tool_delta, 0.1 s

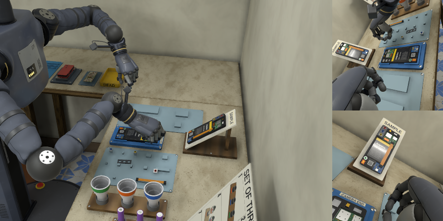R -20 792 1001, 20 97 11, 96 -17 -21, 0, tips 17 36 106, 19 54 108, 7 45 64, -10 42 57, -22 41 52. L -149 722 1265, 0 100 0, -57 0 82, 23, tips 16 -20 107, 17 -73 108, 6 -43 74, -10 -40 66, -22 -39 59. Base. Camera 1644, 2 55 84, 100 -3 0

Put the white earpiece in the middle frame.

R537498517498505492500t500504498i500497498m500500501r500500500l500499501 L500500500500500500501t500500500i500500499m500500500r500500500l501500499 B500500500
